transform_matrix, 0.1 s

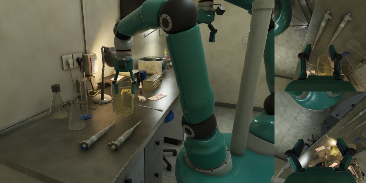R 304 16 1298, 0 0 -100, 0 100 0, 96. L 318 367 1115, -2 1 -100, 40 92 0, 56. Camera -384 580 1343, 89 -34 -30, -36 -93 -1
right matrix: -1.000 0.000 -0.001 0.304 0.000 1.000 0.000 0.016 0.001 0.000 -1.000 1.298; gripper: 0.096
left matrix: -0.917 0.398 -0.021 0.318 0.398 0.918 0.006 0.367 0.022 -0.003 -1.000 1.115; gripper: 0.056

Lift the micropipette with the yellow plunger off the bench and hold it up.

left matrix: -0.844 0.536 -0.025 0.316 0.536 0.844 0.021 0.366 0.032 0.005 -0.999 1.065
